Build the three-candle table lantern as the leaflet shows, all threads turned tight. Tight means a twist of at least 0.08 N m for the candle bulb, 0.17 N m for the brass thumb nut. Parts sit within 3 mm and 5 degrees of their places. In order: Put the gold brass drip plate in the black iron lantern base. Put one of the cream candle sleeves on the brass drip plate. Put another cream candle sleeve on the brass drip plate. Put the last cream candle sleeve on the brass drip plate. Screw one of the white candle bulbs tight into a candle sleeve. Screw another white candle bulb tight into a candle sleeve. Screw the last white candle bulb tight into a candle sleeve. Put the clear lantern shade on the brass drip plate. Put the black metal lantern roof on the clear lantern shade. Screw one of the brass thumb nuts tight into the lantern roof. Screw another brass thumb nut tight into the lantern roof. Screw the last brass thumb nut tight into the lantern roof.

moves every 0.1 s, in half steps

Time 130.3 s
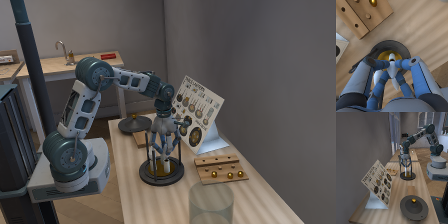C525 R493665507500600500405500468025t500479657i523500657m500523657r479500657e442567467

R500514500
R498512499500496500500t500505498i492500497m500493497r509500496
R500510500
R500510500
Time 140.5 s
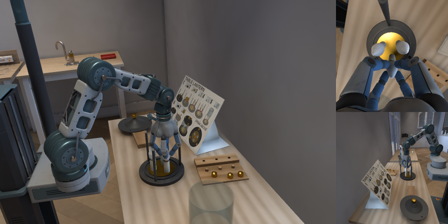C525 R492668506500600500598500481025t500478657i522500657m500522658r478500657e443568468

R500502500500614500500
R500500500500614500500
R500500500500614500500
R500502500500614500500e493510502
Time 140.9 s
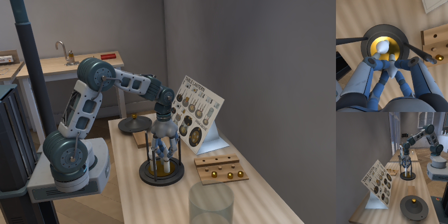C525 R492669506500600500552500414025t500478657i522500657m500522658r478500657e443568468

R500500500501614498500
R500500500501616498500
R500502500500608500500
R500500500500568500500
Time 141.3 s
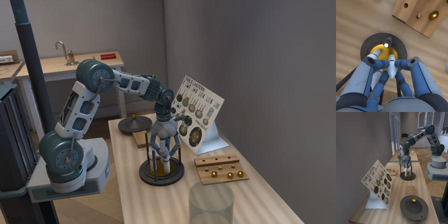C525 R492669506500600500472500404025t500478657i522500657m500522658r478500657e442569468

R500500500500526500500
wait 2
Rt500506498i491500496m500490496r509500496
Rt500502500i497500499m500496499r503500499
Rt500499500i501500500m500501500r499500500
Rt500497500i503500500m500503500r497500500
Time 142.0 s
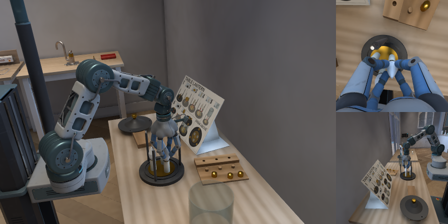C525 R492669506500600500461500408027t500477658i523500658m500523658r477500658e441569468

Rt500496500i504500500m500504500r496500500
Rt500497500
Ri501500500r498500500
hold
R500500500500492500500
